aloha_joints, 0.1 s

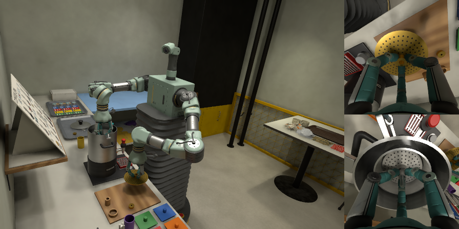R joints 84 12 -77 94 -141 127 129, 479 5 1005, 0 1 -100, 6 100 1, 16, tips 0 -14 147, 14 8 147, -14 9 146. L joints 59 53 -75 122 -148 110 122, 392 245 856, 0 0 -100, -1 100 0, 17, tips 0 16 145, 14 -8 146, -15 -9 146. Torso joints 398. Base. Camera 909 1035 1573, -63 -69 -35, -77 63 12
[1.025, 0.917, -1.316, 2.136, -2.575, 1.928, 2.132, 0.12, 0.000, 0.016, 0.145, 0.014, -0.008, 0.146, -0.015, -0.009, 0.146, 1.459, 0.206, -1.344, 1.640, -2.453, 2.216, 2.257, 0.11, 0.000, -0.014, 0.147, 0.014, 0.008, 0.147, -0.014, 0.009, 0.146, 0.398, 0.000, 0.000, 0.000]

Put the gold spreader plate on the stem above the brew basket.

[1.196, 0.936, -1.271, 2.209, -2.468, 2.092, 2.097, 0.02, 0.000, 0.004, 0.140, -0.002, 0.000, 0.137, 0.002, 0.001, 0.137, 1.488, 0.205, -1.337, 1.639, -2.436, 2.235, 2.250, 0.19, 0.000, -0.023, 0.147, 0.021, 0.012, 0.147, -0.021, 0.013, 0.146, 0.398, 0.000, 0.000, 0.000]
